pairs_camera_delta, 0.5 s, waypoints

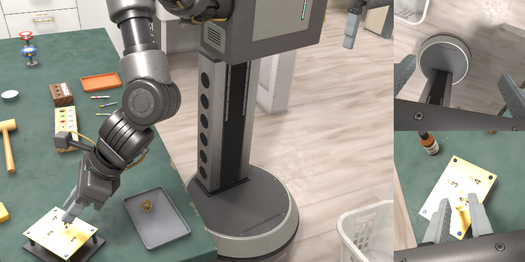R -245 153 720, -60 71 36, -18 -57 80, 24. L 369 -202 801, -1 82 57, -87 28 -41, 110. Camera 634, 1 -82 -57

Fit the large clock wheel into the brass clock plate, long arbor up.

R: position x=+43 y=-60 z=-32 rotation rx=+0.0 ry=+0.1 rz=+0.1 | L: position x=+0 y=-1 z=+0 rotation rx=-0.1 ry=+0.0 rz=+0.0
